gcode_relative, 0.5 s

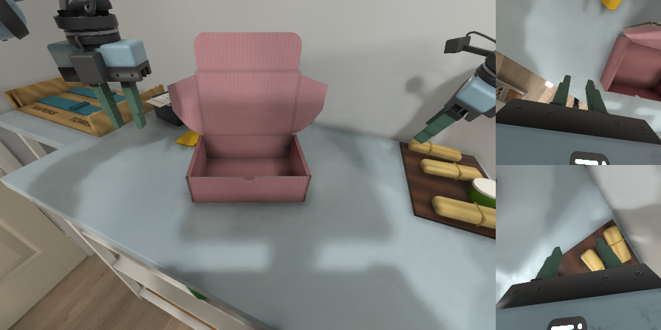R 617 -388 113, 31 15 -94, 67 -74 11, 65. L 563 211 162, 0 0 -100, 1 -100 0, 30. Base. Head 0 40. Camera 231 0 333, 77 0 -64, 0 -100 0

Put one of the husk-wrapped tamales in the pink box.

T1 G91 G1 X26.5 Y-87.7 Z-13.3 A-3.1 B4.2 C13.8 S64.9
